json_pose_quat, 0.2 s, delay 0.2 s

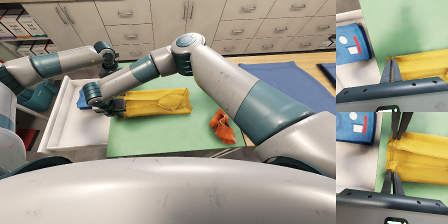R 420 255 837, 17 2 -98, 6 -100 -1, 7. L 556 266 837, -10 0 -99, 6 -100 -1, 5. Base. Head 0 63. Camera 118 3 1468, 45 0 -89, 0 -100 0
{"right": {"position": [0.420, 0.255, 0.837], "rotation": [0.006, -0.996, -0.031, -0.087], "gripper": 0.007}, "left": {"position": [0.556, 0.266, 0.837], "rotation": [0.002, -0.998, -0.031, 0.052], "gripper": 0.005}, "base": [0.000, 0.000, 0.000], "head": [-0.001, 1.101]}

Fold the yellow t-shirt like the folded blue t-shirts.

{"right": {"position": [0.420, 0.252, 0.835], "rotation": [0.003, -0.996, -0.031, -0.087], "gripper": 0.006}, "left": {"position": [0.555, 0.264, 0.834], "rotation": [0.001, -0.998, -0.031, 0.053], "gripper": 0.006}}
